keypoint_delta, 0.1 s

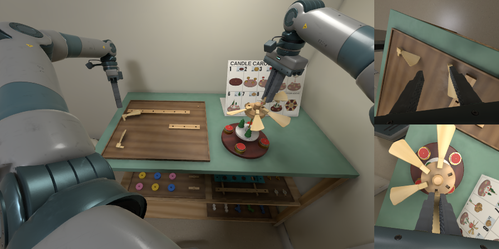R 311 326 498, 0 100 0, -25 0 97, 11. L -348 456 634, 10 90 -42, -44 42 79, 55. Base. Head 40 43. Camera 567, 0 68 73, 100 0 0

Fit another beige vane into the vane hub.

R499500500498499510504499489 L489512516487501510502512514 B500500500
